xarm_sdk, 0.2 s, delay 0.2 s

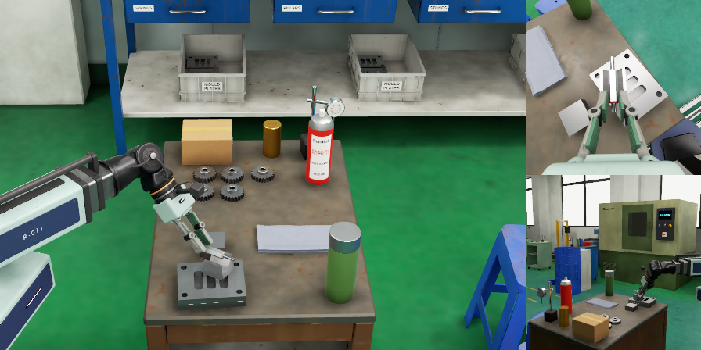R 412 414 98, 62 -13 -78, -20 -98 0, 17. Base. Camera 912 -866 1263, -22 78 -58, 96 28 1
arm.set_servo_cartesian([411.9, 413.9, 97.5, -179.9, -38.9, -11.8])
arm.set_gripper_position(149)
base.move(0.0, 0.0, 0.0)

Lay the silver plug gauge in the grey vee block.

arm.set_servo_cartesian([411.3, 414.7, 80.9, -179.9, -39.0, -11.3])
arm.set_gripper_position(266)
base.move(0.1, -0.2, 0.0)
